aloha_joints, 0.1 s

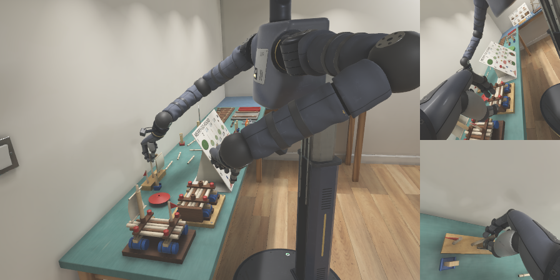R joints 51 39 -80 89 23 -83 104, 567 -259 121, 0 0 -100, 70 -71 0, 1, tips 15 39 124, 24 55 125, 6 54 125, -10 40 64, -21 40 58. L joints 74 94 -107 116 148 -55 -107, 297 283 268, 0 -39 -92, 1 92 -39, 20, tips 15 -29 125, 23 -64 125, 7 -65 125, -10 -40 66, -21 -39 60. Torso joints 829. Base. Camera 429 975 620, -11 -94 -33, -99 14 -7
[1.289, 1.637, -1.865, 2.029, 2.575, -0.959, -1.872, 0.21, 0.015, -0.029, 0.125, 0.023, -0.064, 0.125, 0.007, -0.065, 0.125, -0.010, -0.040, 0.066, -0.021, -0.039, 0.060, 0.898, 0.676, -1.390, 1.554, 0.402, -1.440, 1.820, 0.01, 0.015, 0.039, 0.124, 0.024, 0.055, 0.125, 0.006, 0.054, 0.125, -0.010, 0.040, 0.064, -0.021, 0.040, 0.058, 0.829, 0.000, 0.000, 0.000]

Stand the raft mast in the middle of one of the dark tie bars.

[1.289, 1.638, -1.865, 2.029, 2.575, -0.959, -1.872, 0.21, 0.015, -0.029, 0.125, 0.023, -0.064, 0.125, 0.007, -0.065, 0.125, -0.010, -0.040, 0.066, -0.021, -0.039, 0.059, 0.942, 0.704, -1.385, 1.618, 0.442, -1.493, 1.808, 0.00, 0.016, 0.041, 0.124, 0.024, 0.054, 0.125, 0.006, 0.053, 0.125, -0.010, 0.040, 0.065, -0.021, 0.040, 0.058, 0.829, 0.000, 0.000, 0.000]
